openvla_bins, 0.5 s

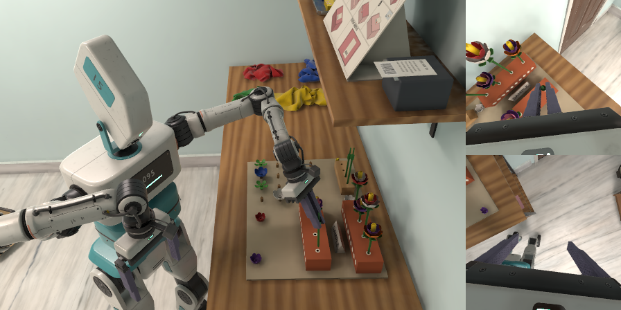R -187 291 995, 8 79 61, -59 53 -61, 128. L 266 210 1271, 43 85 30, -62 52 -59, 13. Base. Camera 1164, -8 -79 -61

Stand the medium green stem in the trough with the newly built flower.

128 128 128 128 128 128 255 128 131 130 128 128 128 18 128 128 128
